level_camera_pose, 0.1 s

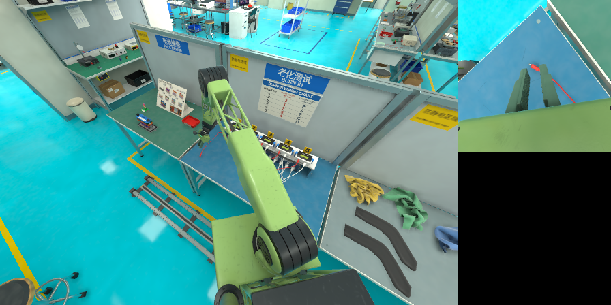R -251 982 827, -42 87 -27, -53 0 85, 21. Base. Head -10 52. Camera 1088, 0 79 62, 100 0 0
R437746457458587473447500585021 B500500500 E500500

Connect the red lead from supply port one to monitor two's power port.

R434747456466587463427500569021
